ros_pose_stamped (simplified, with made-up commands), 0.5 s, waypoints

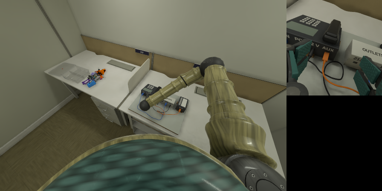R 693 -184 150, 69 -47 -55, -56 -83 0, 90. Camera 127 -10 896, 63 -8 -77, -13 -99 0
pose: {position: {x: 0.6930, y: -0.1838, z: 0.1499}, orientation: {x: 0.842, y: -0.259, z: 0.452, w: 0.139}}
gripper: {position: 0.0902}

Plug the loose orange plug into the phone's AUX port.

pose: {position: {x: 0.6147, y: -0.1754, z: 0.1935}, orientation: {x: 0.850, y: -0.282, z: 0.422, w: 0.144}}
gripper: {position: 0.0898}
